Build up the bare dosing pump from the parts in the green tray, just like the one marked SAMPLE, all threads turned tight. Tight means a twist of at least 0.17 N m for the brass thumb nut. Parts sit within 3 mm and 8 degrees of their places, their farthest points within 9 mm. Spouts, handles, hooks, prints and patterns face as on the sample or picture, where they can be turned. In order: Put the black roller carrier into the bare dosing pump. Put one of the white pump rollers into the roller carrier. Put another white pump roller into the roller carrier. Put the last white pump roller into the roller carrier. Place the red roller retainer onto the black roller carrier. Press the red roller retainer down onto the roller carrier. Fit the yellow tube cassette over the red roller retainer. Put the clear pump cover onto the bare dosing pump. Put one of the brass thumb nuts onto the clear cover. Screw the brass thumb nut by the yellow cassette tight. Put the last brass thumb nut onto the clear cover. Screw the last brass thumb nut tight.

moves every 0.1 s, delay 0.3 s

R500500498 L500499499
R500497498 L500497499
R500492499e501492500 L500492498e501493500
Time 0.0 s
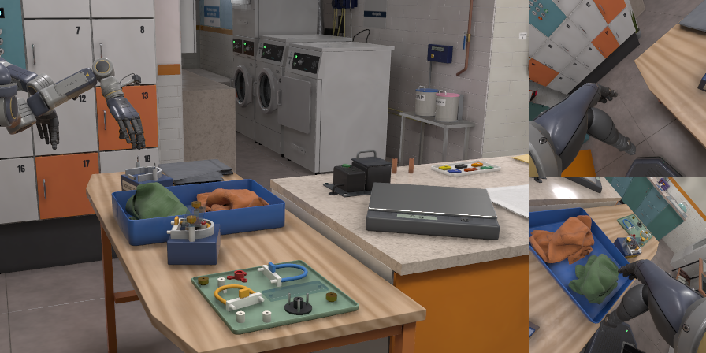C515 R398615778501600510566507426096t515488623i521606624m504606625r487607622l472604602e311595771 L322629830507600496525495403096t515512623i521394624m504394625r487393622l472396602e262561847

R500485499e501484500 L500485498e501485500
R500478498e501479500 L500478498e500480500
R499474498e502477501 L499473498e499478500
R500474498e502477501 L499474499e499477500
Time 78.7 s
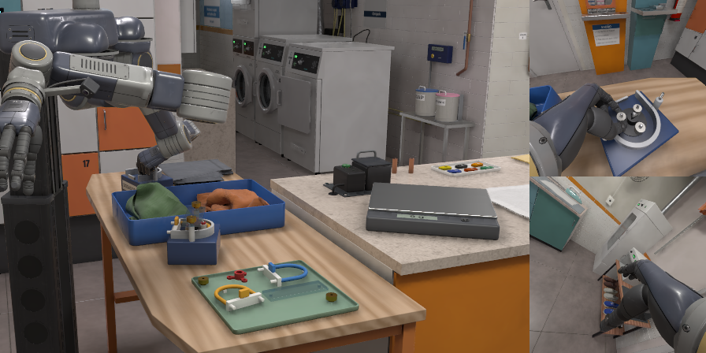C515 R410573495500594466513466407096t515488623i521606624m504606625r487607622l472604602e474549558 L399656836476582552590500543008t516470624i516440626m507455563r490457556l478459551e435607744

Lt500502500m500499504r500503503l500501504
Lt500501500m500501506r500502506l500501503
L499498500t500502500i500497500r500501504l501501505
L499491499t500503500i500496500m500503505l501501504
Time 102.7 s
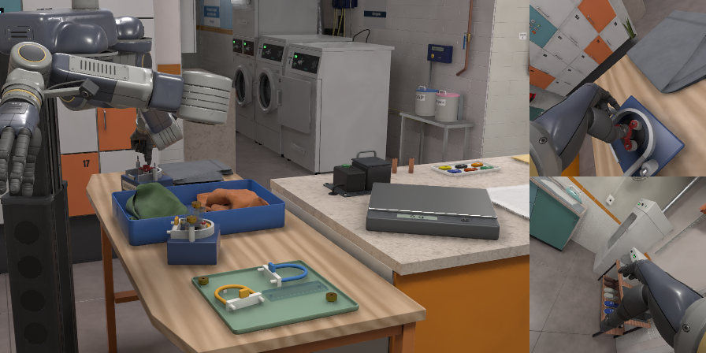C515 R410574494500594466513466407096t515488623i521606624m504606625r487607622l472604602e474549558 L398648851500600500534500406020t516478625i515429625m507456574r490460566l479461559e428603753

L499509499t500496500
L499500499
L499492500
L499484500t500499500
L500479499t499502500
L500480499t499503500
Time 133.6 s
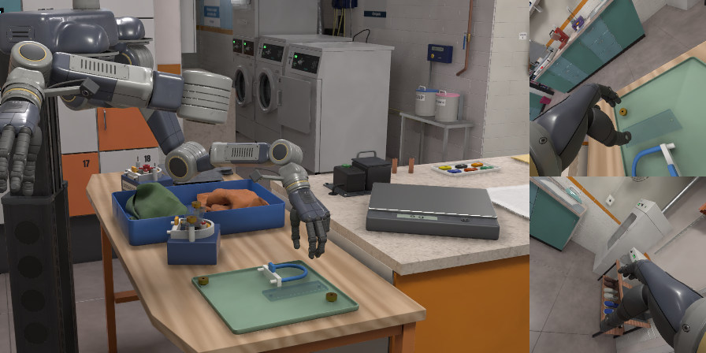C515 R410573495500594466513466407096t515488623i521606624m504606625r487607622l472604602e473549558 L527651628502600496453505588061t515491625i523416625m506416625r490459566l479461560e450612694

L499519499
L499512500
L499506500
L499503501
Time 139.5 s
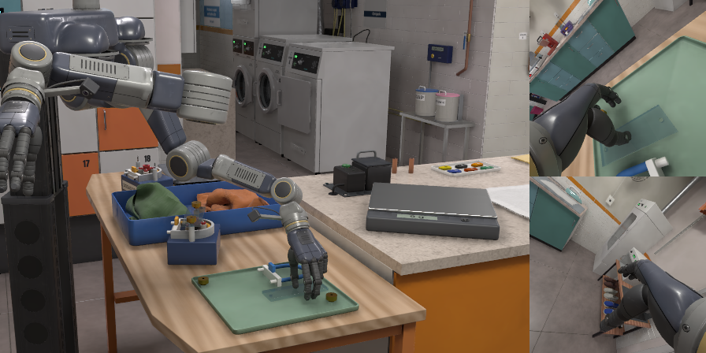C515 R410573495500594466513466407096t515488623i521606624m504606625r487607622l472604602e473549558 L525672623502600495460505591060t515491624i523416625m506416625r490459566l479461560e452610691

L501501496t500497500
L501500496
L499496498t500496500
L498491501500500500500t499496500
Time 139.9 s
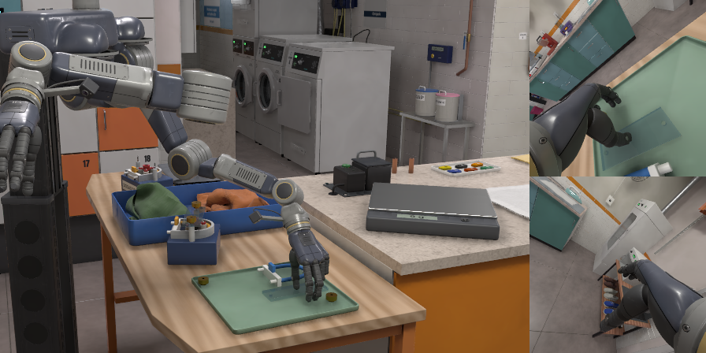C515 R410573495500594466513466407096t515488623i521606624m504606625r487607622l472604602e473549558 L526672622502600495460505591063t515493624i523416625m506416625r490459566l479461560e453609690

L496490507t500499500
L494491512501500501500t500501500
L492496515502500501500
L492500515503499501500
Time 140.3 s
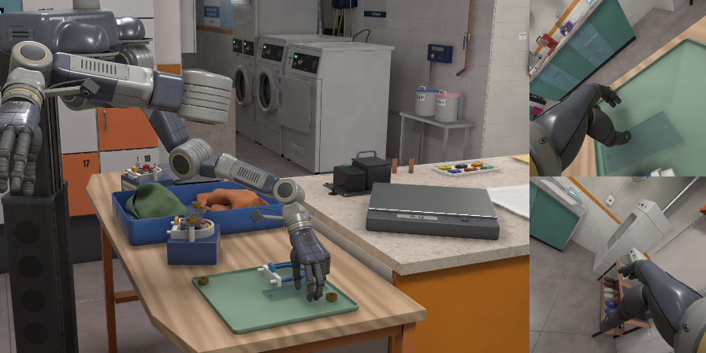C515 R410573495500594466513466407096t515488623i521606624m504606625r487607622l472604602e473549558 L527671620502600496460505591059t515490624i523416625m506416625r490459566l479461560e454609689

L493502514
L495501511502500501500
L497500507
hold
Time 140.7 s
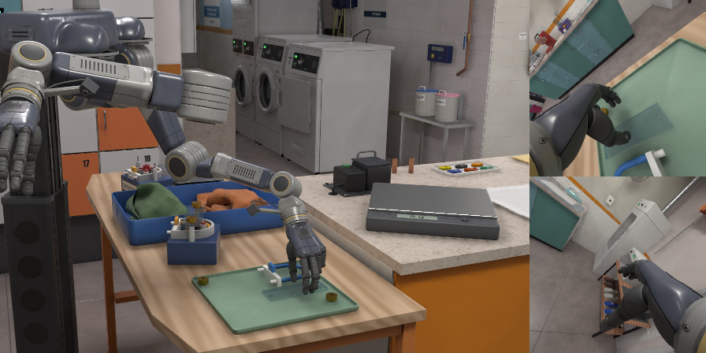C515 R410573495500594466513466407096t515488623i521606624m504606625r487607622l472604602e473549558 L524669626501600498459502591060t515490624i523416625m506416625r490459566l479461560e450612693

hold
hold
L500495497499500500500
L502490493498500499500
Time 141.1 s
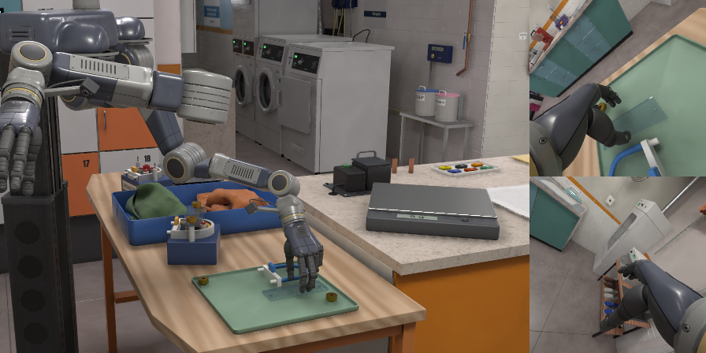C515 R410573495500594466513466407096t515488623i521606624m504606625r487607622l472604602e473549558 L523669629500600500459500591060t515490624i523416625m506416625r490459566l479461560e449613694

L504487490497500498500
L505488489497500498500
L504496492498500499500
L501505496
L499508499499500500500
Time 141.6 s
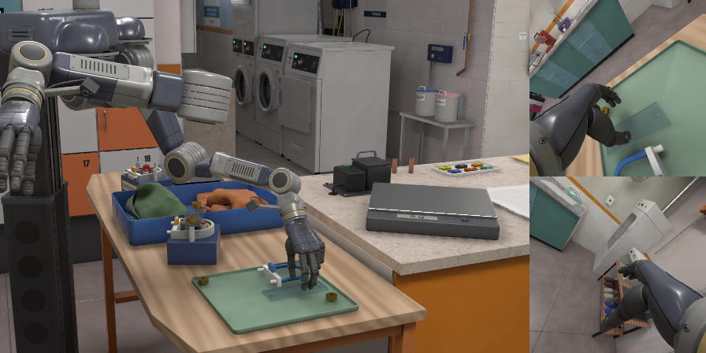C515 R410573495500594466513466407096t515488623i521606624m504606625r487607622l472604602e473549558 L524666626501600498459503591060t515490624i523416625m506416625r490459566l479461560e450612693

L499504501
L499502501
L499500501
hold
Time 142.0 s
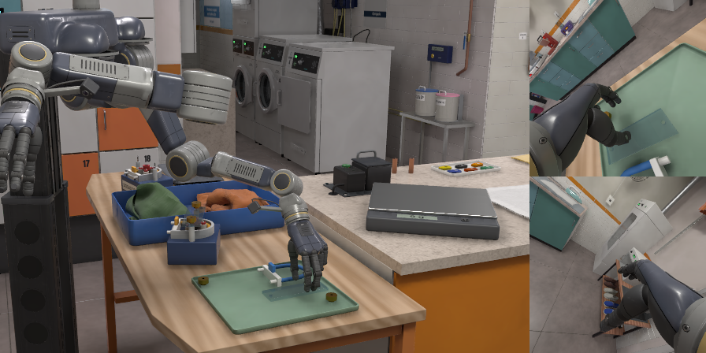C515 R410573495500594466513466407096t515488623i521606624m504606625r487607622l472604602e473549558 L525667623502600496459505591060t515490624i523416625m506416625r490459566l479461560e451611692

hold
L499502501
L499505501
L499507501
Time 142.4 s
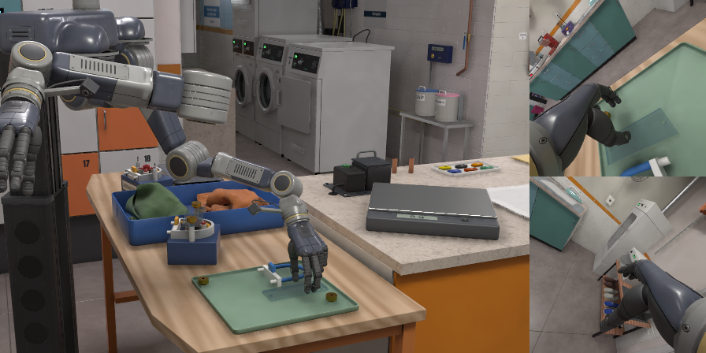C515 R410573495500594466513466407096t515488623i521606624m504606625r487607622l472604602e473549558 L525668623502600495459505591060t515490624i523416625m506416625r490459566l479461560e451611692

L499508501
L499507501
L500506501
L500503499
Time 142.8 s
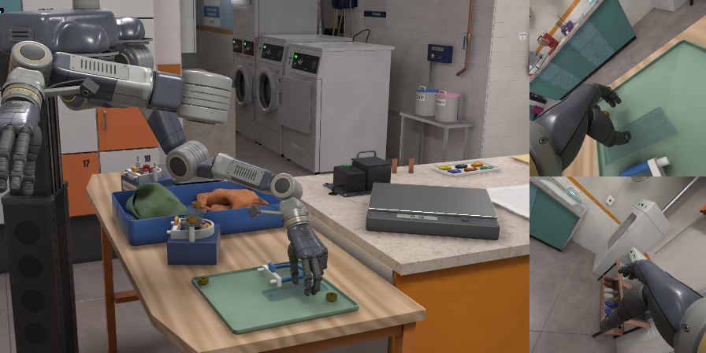C515 R410573495500594466513466407096t515488623i521606624m504606625r487607622l472604602e473549558 L525670623502600495459505591060t515490624i523416625m506416625r490459566l479461560e451611691

L500501498
L501501497
L501501496
L501500496t500498500
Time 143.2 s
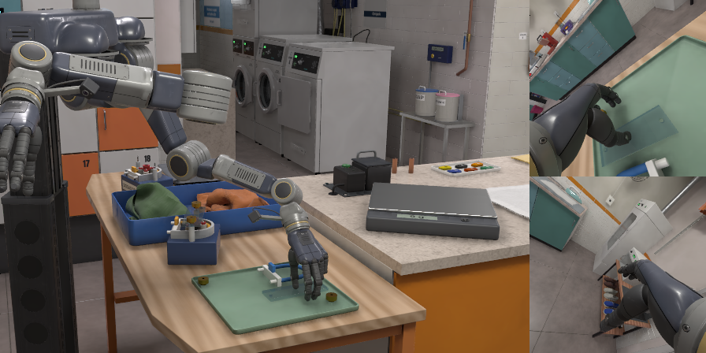C515 R410573495500594466513466407096t515488623i521606624m504606625r487607622l472604602e473549558 L526672623502600495459505591061t515492624i523416625m506416625r490459566l479461560e452610691

L501500496t500497500
L500496498t500497500
L498491501t500497500
L496489507500500500500t500499500
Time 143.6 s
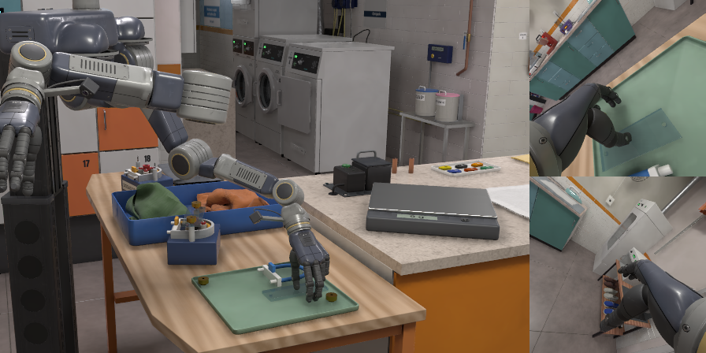C515 R410573495500594466513466407096t515488623i521606624m504606625r487607622l472604602e473549558 L526672621502600496459505591062t515493624i523416625m506416625r490459566l479461560e453609689

L494491512501500500500
L493496514502500501500t500501500
L492500516503500501500
L493501514502500501500
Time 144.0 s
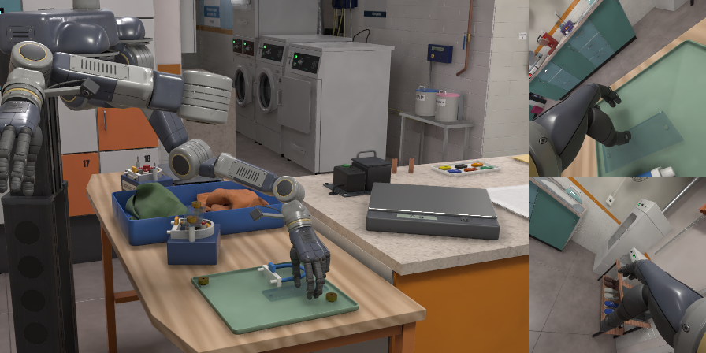C515 R410573495500594466513466407096t515488623i521606624m504606625r487607622l472604602e473549558 L526670621502600496459504591059t515490624i523416625m506416625r490459566l479461560e453609690

L494502511502500501500
hold
L498500502
L499499501
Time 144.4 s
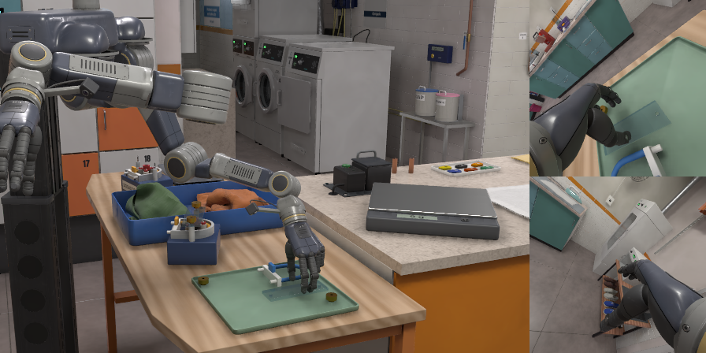C515 R410573495500594466512466407096t515488623i521606624m504606625r487607622l472604602e473549558 L523669627500600499459501591060t515491624i523416625m506416625r490459566l479461560e449612693

hold
L499498501
L501495498499500500500
L502491494498500499500
L504487490497500498500
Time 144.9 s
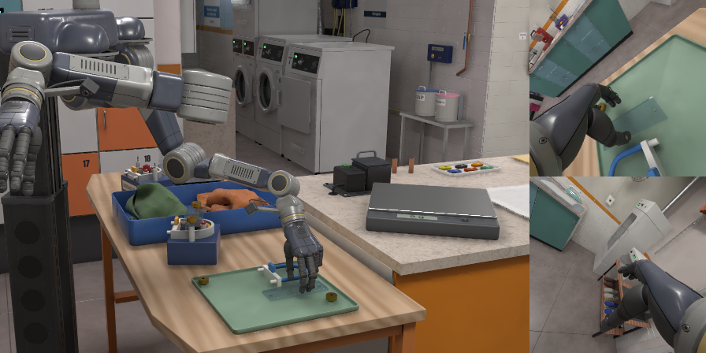C515 R410573495500594466513466407096t515488623i521606624m504606625r487607622l472604602e473549558 L523669629500600500459500591060t515491624i523416625m506416625r490459566l479461560e449613694

L505487488497500498500
L504496492498500499500
L501506496
L499508499499500500500
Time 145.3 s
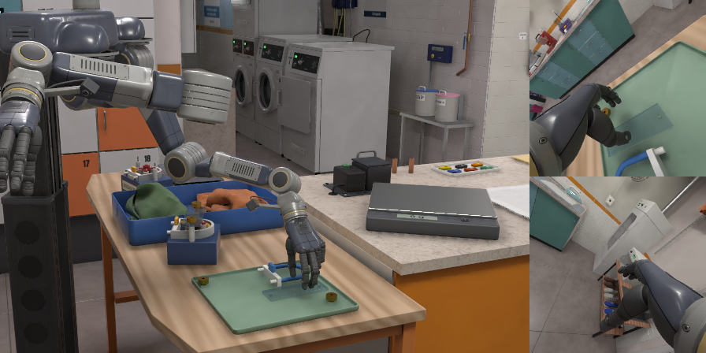C515 R410573495500594466513466407096t515488623i521606624m504606625r487607622l472604602e473549558 L524665625502600497459503591060t515491624i523416625m506416625r490459566l479461560e450612693

L499504500
hold
L499500501
hold
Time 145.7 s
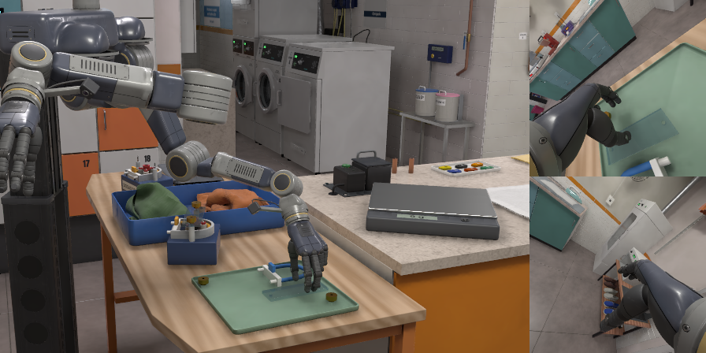C515 R410573495500594466513466407096t515488623i521606624m504606625r487607622l472604602e473549558 L525667623502600496459505591060t515491624i523416625m506416625r490459566l479461560e451611692

hold
L499504501
L499509502
L499511502
L499509501
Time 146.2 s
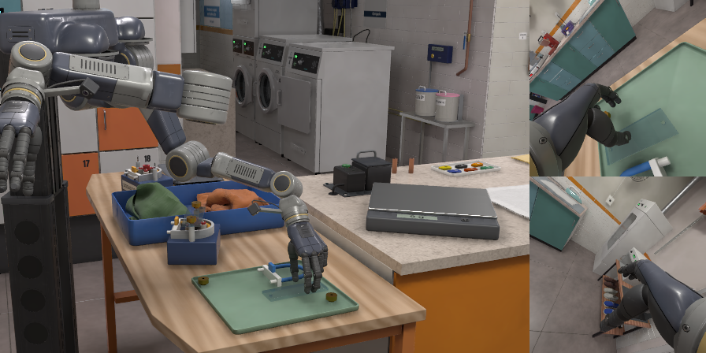C515 R410573495500594466513466407096t515488623i521606624m504606625r487607622l472604602e473549558 L525668623502600495459505591060t515491624i523416625m506416625r490459566l479461560e451611692

L500505499
L501501497
L501501496
L501500496t500498500
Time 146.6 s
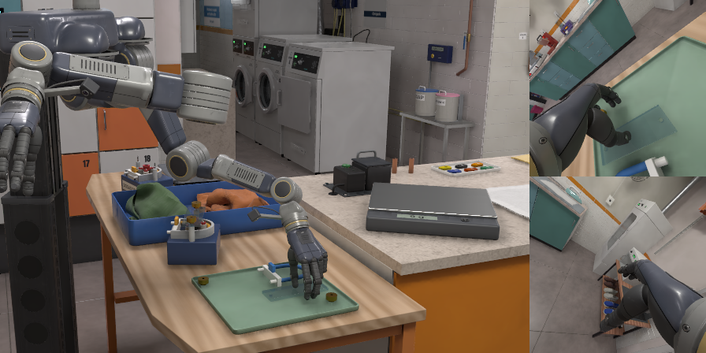C515 R410573495500594466513466407096t515488623i521606624m504606625r487607622l472604602e473549558 L525672623502600495459505591060t515491624i523416625m506416625r490459566l479461560e451611691

L501500497
L501500497
L500496498t500497500
L498491501
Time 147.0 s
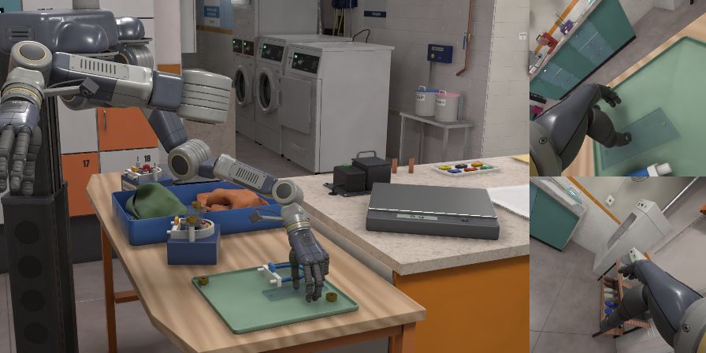C515 R410573495500594466513466407096t515488623i521606624m504606625r487607622l472604602e473549558 L526672622502600496459505591062t515493624i523416625m506416625r490459566l479461560e453609690

L496489506500500500500t500499500
L494491512501500500500
L493496515502500501500t500501500
L492500516503500501500
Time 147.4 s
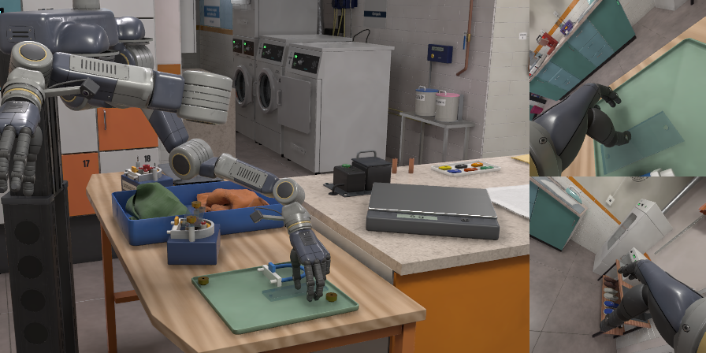C515 R410573495500594466513466407096t515488623i521606624m504606625r487607622l472604602e473549558 L527671620502600496459505591059t515490624i523416625m506416625r490459566l479461560e453609689

L493501513502500501500
L495502511502500501500
L497501507
hold
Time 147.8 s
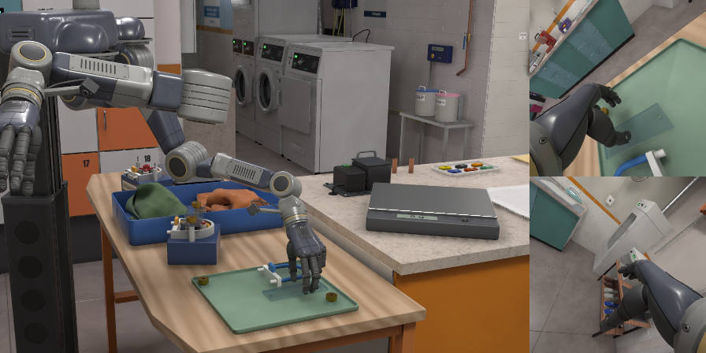C515 R410573495500594466513466407096t515488623i521606624m504606625r487607622l472604602e473549558 L524669626501600498459502591060t515491624i523416625m506416625r490459566l479461560e450612693

hold
hold
L498502502
L497506504
L498509504
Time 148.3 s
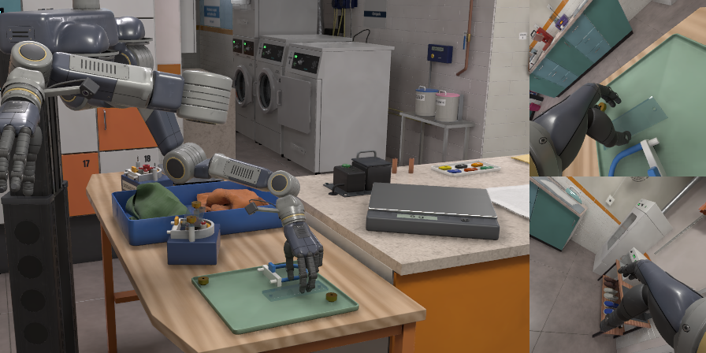C515 R410573495500594466513466407096t515488623i521606624m504606625r487607622l472604602e473549558 L523670629500600500459500591060t515491624i523416625m506416625r490459566l479461560e449613694

L499509502
L500507499
L501504497
L501502496
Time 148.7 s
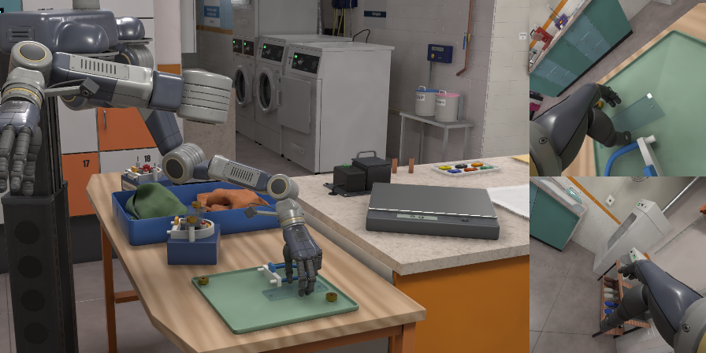C515 R410573495500594466513466407096t515488623i521606624m504606625r487607622l472604602e473549558 L522673630500600500459500591060t515491624i523416625m506416625r490459566l479461560e448613694

L501502496
L500502499t500496501
L498502502
L497503504t500494501
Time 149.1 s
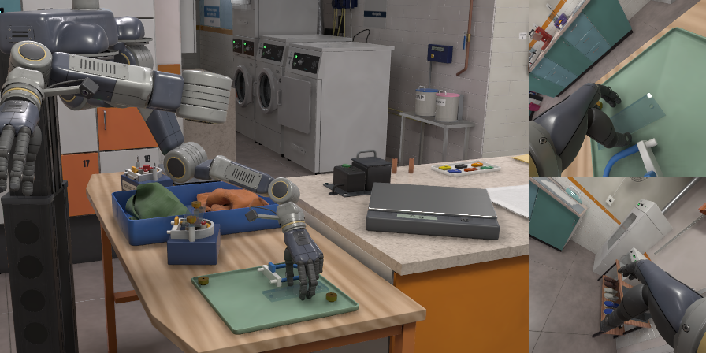C515 R410573495500594466513466407096t515488623i521606624m504606625r487607622l472604602e473549558 L523674628500600500459500591063t515494624i523416625m506416625r490459566l479461560e450612693

L497503504
Lt500499500
Lt499501499
hold
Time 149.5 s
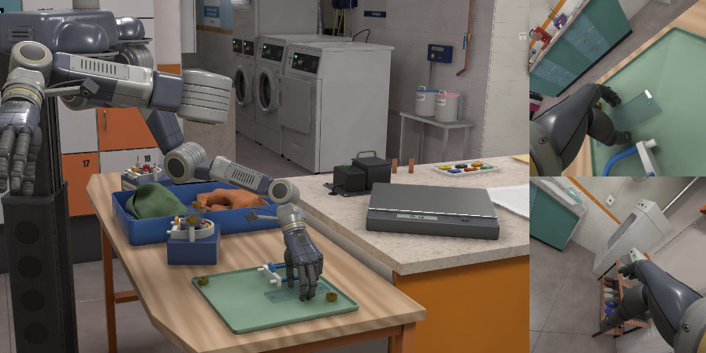C515 R410573495500594466513466407096t515488623i521606624m504606625r487607622l472604602e473549558 L523675629500600500459500591059t515490625i523416625m507415625r490459566l479461560e450612693

hold
Lt500496500i500504500m500504500
Lt500494500i500505500m500505500
Li500505500
Lt500495500i500505500m500505500
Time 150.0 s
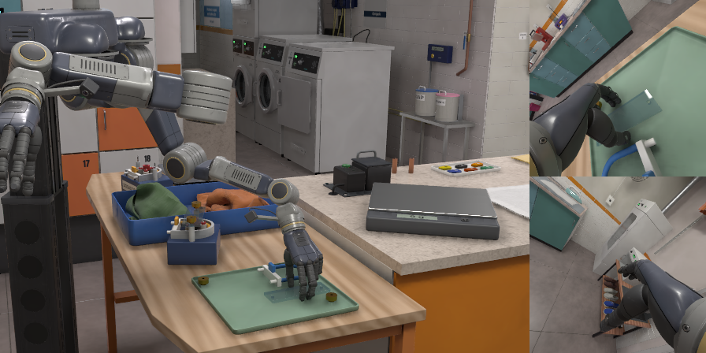C515 R410573495500594466513466407096t515488623i521606624m504606625r487607622l472604602e473549558 L523675629500600500459500591060t515490624i523416625m506415625r490459566l479461560e449612693

Lt500496500i500505500m500505500
Lt500496500i500505500m500505500
Lt500501500i500499500m500505500
Lt500498500i500501500m500501500
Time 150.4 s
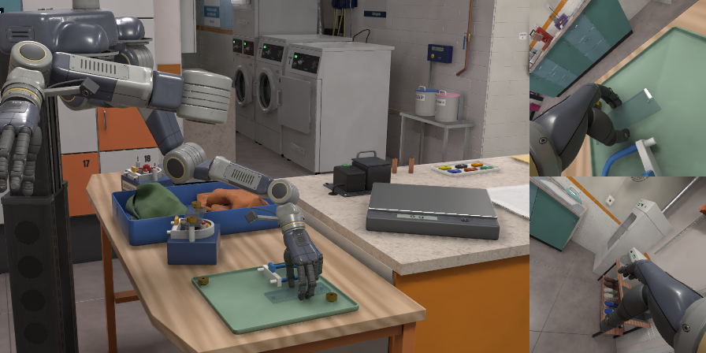C515 R410573495500594466513466407096t515488623i521606624m504606625r487607622l472604602e473549558 L523675629500600500459500591049t515486624i524422625m506421625r490459566l479461560e449612693

Lt501492500i500503500m500502500r500500498l500500498
Lt501489499i500504499m500502499r500500497
Lt501490499l501500497
L499498502t501490499i499505499m500505499r500500497
L499495501r500500497l501499497
L499492501
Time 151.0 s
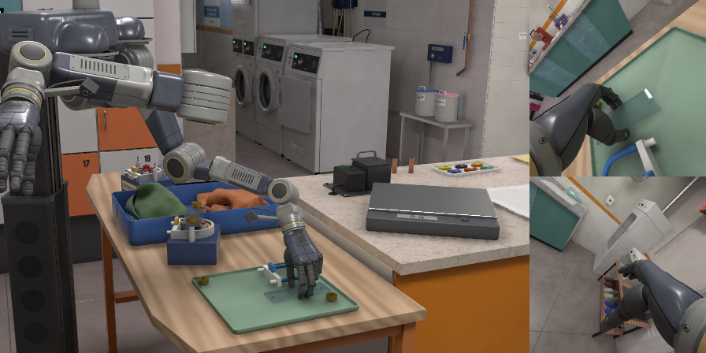C515 R410573495500594466513466407096t515488623i521606624m504606625r487607622l472604602e473549558 L523675629500600500459500591047t515485625i524423625m506423625r490459565l479461558e449612693

L498489501i500505500r500500497l500500498
L498487501t500491499l500500498
L499487501r499500497l500500498
L500490501
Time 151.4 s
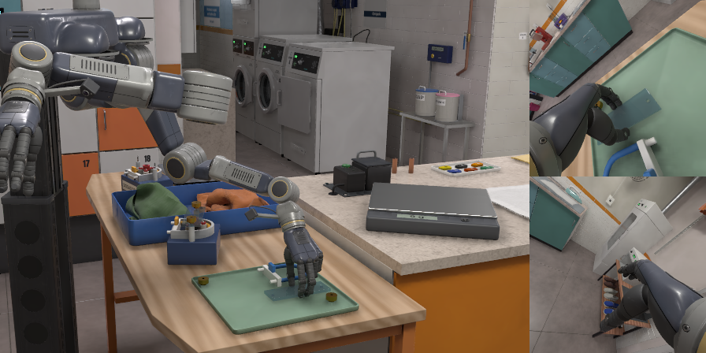C515 R410573495500594466513466407096t515488623i521606624m504606625r487607622l472604602e473549558 L523673629500600500459500591046t515485624i523423625m507423625r491459561l479460555e449613694

L500492501r500499498l500499498
hold
L499497501
Lr499499499l500499499
